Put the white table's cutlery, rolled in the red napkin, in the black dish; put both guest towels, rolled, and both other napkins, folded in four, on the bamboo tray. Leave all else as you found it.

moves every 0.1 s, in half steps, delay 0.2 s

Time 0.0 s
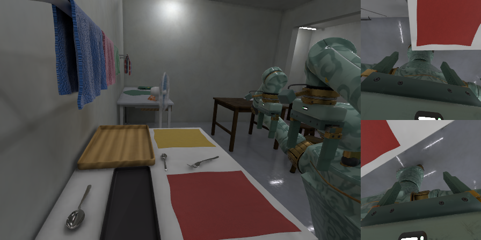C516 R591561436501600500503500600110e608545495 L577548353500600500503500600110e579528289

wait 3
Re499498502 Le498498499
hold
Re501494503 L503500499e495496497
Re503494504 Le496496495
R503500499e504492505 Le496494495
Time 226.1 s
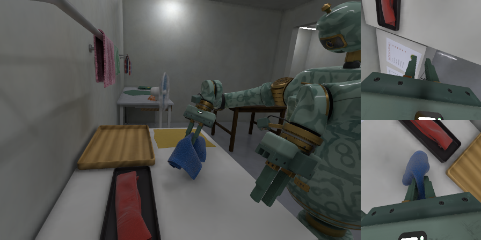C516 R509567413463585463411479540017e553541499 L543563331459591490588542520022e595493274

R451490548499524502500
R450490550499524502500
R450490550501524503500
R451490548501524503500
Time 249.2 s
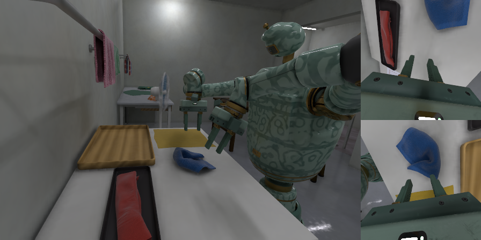C516 R517566446503599487402500482047e521533523 L529564392461591491589540521034e581493335

R511514497503536499500e499498497 L510506508511496488500
R511514497503536499500e498494499 L510504508511496488500
R511514497503538499500e498494499 L509506509514494487500
R511514497503538499500 L509506509514496487500
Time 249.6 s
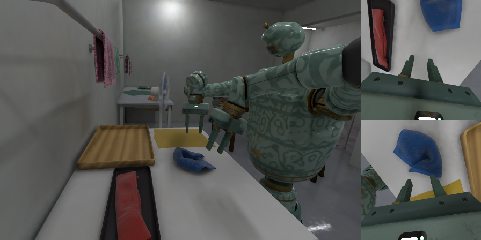C516 R519569445500599488400501507047e521533522 L530565394468595497591531527034e582494334

R513514498502538501500 L510504508511496488500
R512514500500536500500 L510504510511496488500
R510514499501536498500 L510504510511496488500
R510516499503538499500 L509504509511496488500
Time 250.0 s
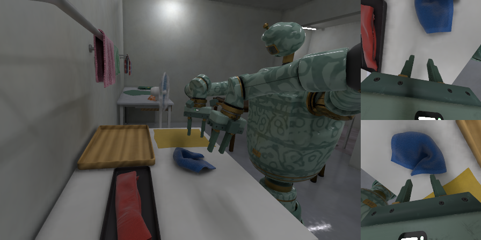C516 R521573445497599490406500535047e521531522 L532566396477597505593520532034e582496333

R511514497503538499500 L509504509513494489500
R513514498503536499500 L509504509513494489500
R513514498501536498500e499500490 L509506509511494488500
R510516499501538498500e499502493 L510508510509494491500
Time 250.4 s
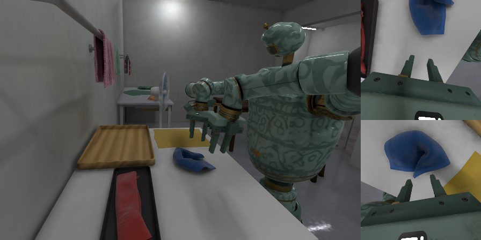C516 R523576444495600493420500560047e520529520 L534567398486598514592508537034e582498332

R508518498502538496500e499500490 L509508512507490495500
R508518498502536496500 L511508513507488499500
R508520498502536496500 L512512516506486501500
R508520498502536496500 L512512516504486502500
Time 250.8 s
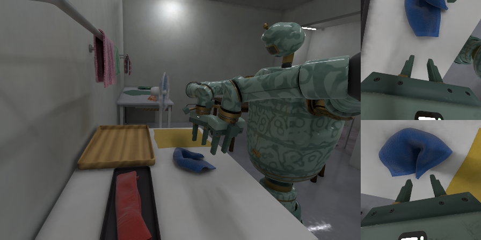C516 R525580444496600496441501580047e520529518 L536569400490598520590500543034e583500332

R507520499503536495500 L510512515504486502500
R507520499503536495500 L510510515505486503500
R505516498502530496500 L508508511504488502500
R505510498501520498500 L507506508502492501500
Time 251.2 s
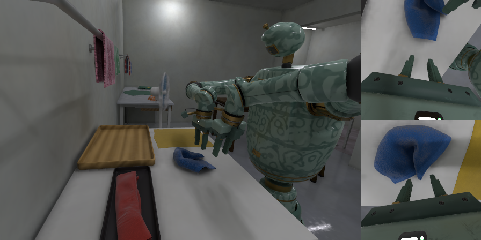C516 R527585444499600499465500594047e520529516 L538572403487597522585500553034e582501331

R503504499498510499500 L504502505502496501500
hold
R502500501500500500500
L500500500
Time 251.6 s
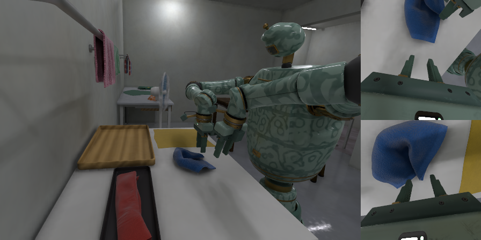C516 R527587443500600500478500598047e520529516 L539573405484596523582500557034e582501331

hold
hold
R502516501
R506534501e506532501
R508542502
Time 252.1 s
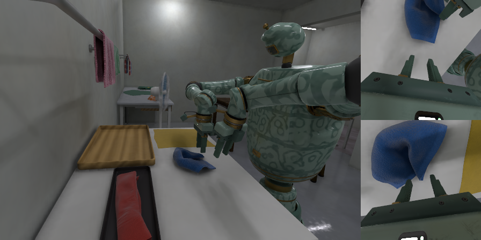C516 R527588443500600500478500598047e520530516 L539573405484596523582500557034e582502331

R505538503
R504524502
R502508501
hold
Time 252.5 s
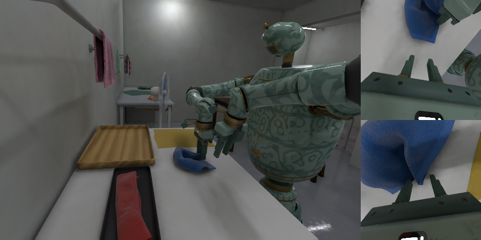C516 R528596444500600500478500598047e521536516 L539573405485596523582500557034e582501331

hold
R502498501500500500497
hold
hold
R500500500500500500497
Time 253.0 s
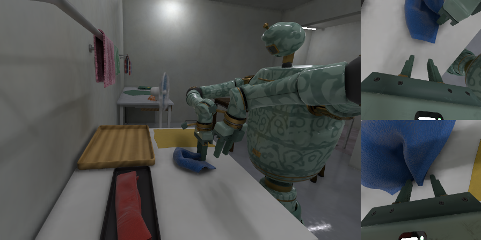C516 R529596444500600500478500598044e521536516 L539573405484596523582500557034e582501331

hold
R500498500500500500497
hold
R502498501500500500497
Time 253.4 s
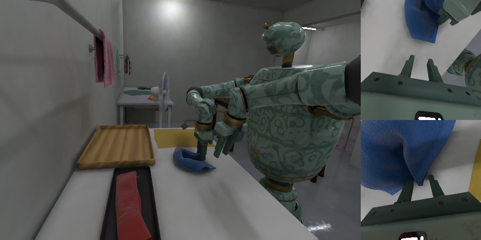C516 R528596444500600500478500598038e521536516 L539573405485596523582500557034e582501331

R502500501
R500500500500500500497
hold
R502498501500500500497
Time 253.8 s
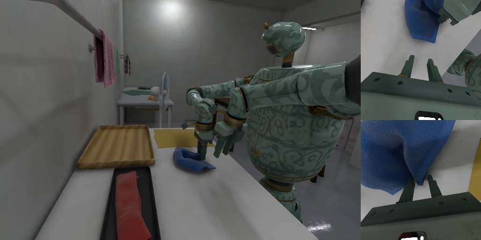C516 R528596444500600500478500598032e521536516 L539573405484596523582500557034e582501331

hold
R500500500500500500497
hold
R502500501500500500497
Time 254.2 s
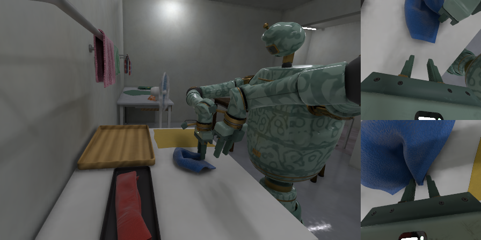C516 R528596444500600500478500598026e521536516 L539573405484596523582500557034e582501331

R502498501
R502498501500500500497
hold
R500500500500500500497
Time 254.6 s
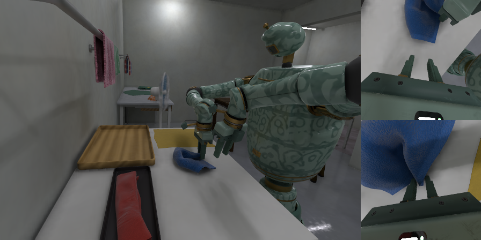C516 R529596444500600500478500598020e521536516 L539573405484596523582500557034e582501331

hold
R500500500500500500497
hold
R503498499500500500497
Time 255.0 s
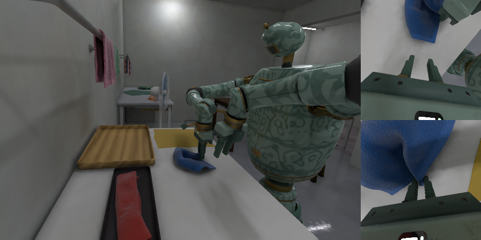C516 R528596444500600500478500598014e521536516 L539573405484596523582500557034e582501331

hold
R502498501500500500497
hold
R500500500499500502497
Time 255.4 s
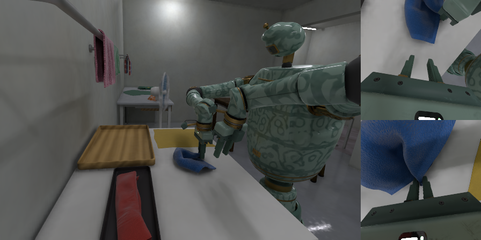C516 R529596444501600500478500598007e521536516 L539573405484596523582500557034e582501331

R500500500
hold
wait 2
R500494504500492500507 L501500503
R500490509500482500500 L500504504498500499500
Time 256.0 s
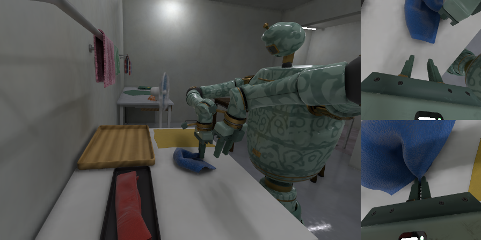C516 R529596444500600500478500598004e521536516 L539573405484596523582500557034e582501331

R500486513501474503507 L501506507496500498500
R499484518500468504500 L500508509
R501484519498464504500 L499508511496500498500
R501484519499462502500 L498508512496500498500
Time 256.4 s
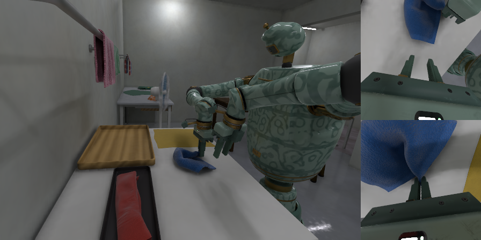C516 R528594446498600499464500593005e521535519 L539574406485597522582500557034e580501333

R499488518499464502500e504508523 L497510514496498498500
R498492517499464502500 L499512515496500498500
R498494517499464502500 L499510515496500498500
R498494520499464502500 L498510517496500498500
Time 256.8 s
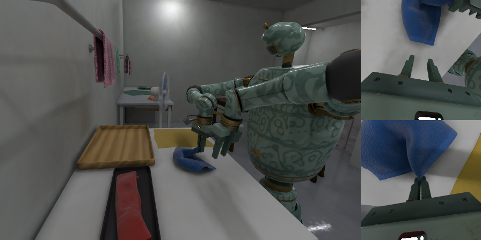C516 R528591450497600497439500579005e522536524 L538577409487597519582500558034e575501337

R499496518499464502500 L499512518496500498500
R498496520499464502500 L498512520496500498500
R499496518499464502500 L497512519496500498500
R499496518500464500500 L498512517496500498500
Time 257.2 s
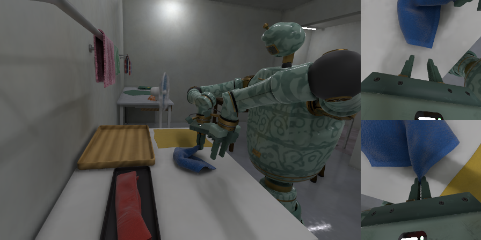C516 R527590454497600495420500560005e523537529 L538579412489598516582500557034e570501341

R499496518500462500500 L498512517
R498498520500462500500e511516522 L498512517498500499500
R499500518500464500500 L498512517498500499500
R499500518500464500500 L498512517498500499500
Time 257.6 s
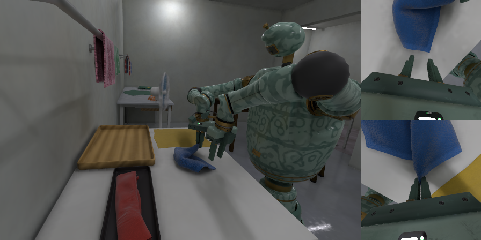C516 R527589458498600494406500535005e525539534 L537582416490598514582500557034e566502346

R500500516500464500500 L498514517498500499500
R502500517500464500500 L498512517498500499500
R500500516500464500500 L498512517498500499500
R500500516500464500500 L499512515498500499500
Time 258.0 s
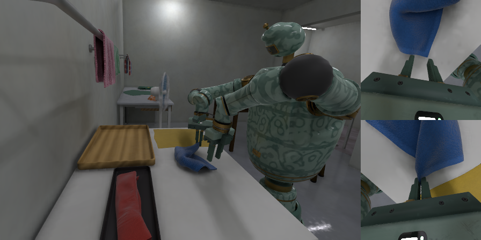C516 R527590461500600493400500508005e527541538 L536585420491599513582500557034e562503350

R501502514500470500500 L498510512498500499500
R501500510500480500500 L500506509
R500498504500490500500 L500504504
hold
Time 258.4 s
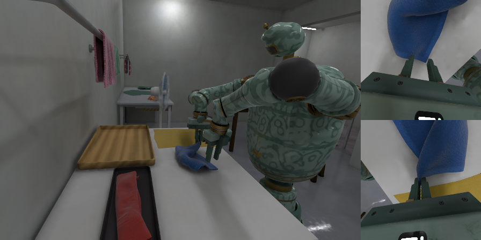C516 R527590465501600493401500484005e528542541 L535588423492599511582500557034e559504354

R500500500
hold
hold
hold
L504504502496506500500
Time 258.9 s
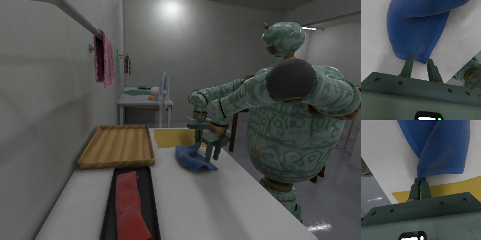C516 R526590465501600493402500481005e528542541 L535588423492599511582500557034e559505354

L507512504493512501500
L508520507489518499500
L509524509487522500500
L507526508488520500500
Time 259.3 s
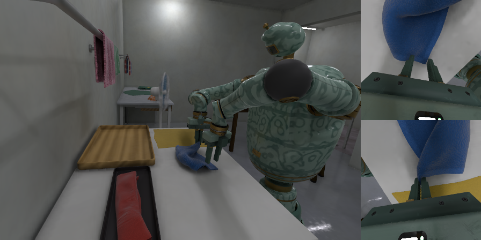C516 R526590465501600493402500482005e528542541 L536591424493600507586502550034e557505357

L506524506491514500500
L504518502496506500500
L503514499
hold
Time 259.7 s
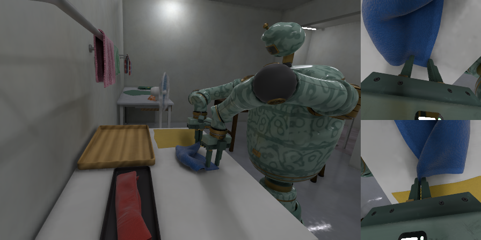C516 R526590465501600493402500482005e528542541 L537596425494600501591505541034e554508362

hold
hold
L500504500500500500497
hold
L501504498500500500497
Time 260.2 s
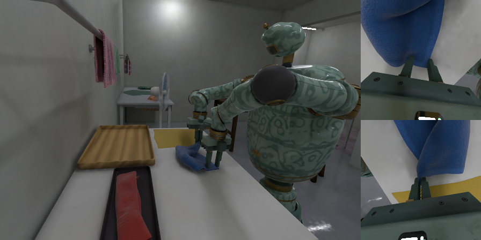C516 R526590465501600493402500482005e528542541 L537596425494600501591505541031e554508362

hold
L500504500500500500497
hold
L501504498500500500497
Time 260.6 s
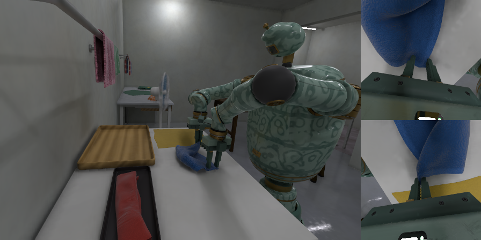C516 R526590465501600493402500482005e528542541 L537597425494600501591505540026e554508362

hold
L500504500499500502497
hold
L498504499500500500497
